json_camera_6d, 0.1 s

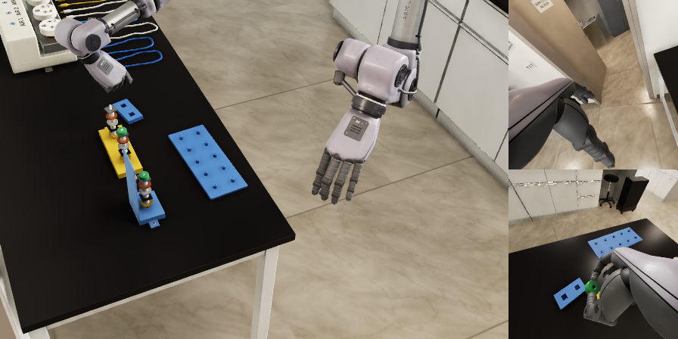R -403 -252 1822, -18 30 94, 88 47 2, 10, tips 15 28 108, 22 61 110, 5 45 63, -12 43 56, -28 40 51. L 158 9 1237, -5 71 70, 55 -57 62, 96, tips 15 12 123, 26 -105 124, 5 -106 125, -16 -106 122, -40 -102 103. Base. Camera 1285, 5 -71 -70
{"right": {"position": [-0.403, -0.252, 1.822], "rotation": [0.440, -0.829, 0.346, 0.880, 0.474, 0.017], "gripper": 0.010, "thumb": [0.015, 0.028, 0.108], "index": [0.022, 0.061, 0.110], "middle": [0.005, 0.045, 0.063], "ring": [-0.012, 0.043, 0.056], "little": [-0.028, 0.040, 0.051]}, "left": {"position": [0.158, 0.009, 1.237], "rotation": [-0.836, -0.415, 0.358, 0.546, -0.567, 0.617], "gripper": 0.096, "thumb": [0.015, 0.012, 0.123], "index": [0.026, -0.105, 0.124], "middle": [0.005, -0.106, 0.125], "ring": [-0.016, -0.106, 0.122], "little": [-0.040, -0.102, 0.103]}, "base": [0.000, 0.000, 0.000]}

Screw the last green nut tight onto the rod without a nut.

{"right": {"position": [-0.403, -0.226, 1.798], "rotation": [0.166, -0.835, 0.525, 0.974, 0.221, 0.045], "gripper": 0.000, "thumb": [0.016, 0.034, 0.106], "index": [0.022, 0.055, 0.107], "middle": [0.005, 0.045, 0.063], "ring": [-0.012, 0.042, 0.057], "little": [-0.027, 0.040, 0.051]}, "left": {"position": [0.157, 0.009, 1.236], "rotation": [-0.836, -0.416, 0.358, 0.546, -0.567, 0.617], "gripper": 0.096, "thumb": [0.015, 0.012, 0.123], "index": [0.026, -0.105, 0.124], "middle": [0.005, -0.106, 0.125], "ring": [-0.016, -0.106, 0.122], "little": [-0.040, -0.102, 0.103]}, "base": [0.000, 0.000, 0.000]}
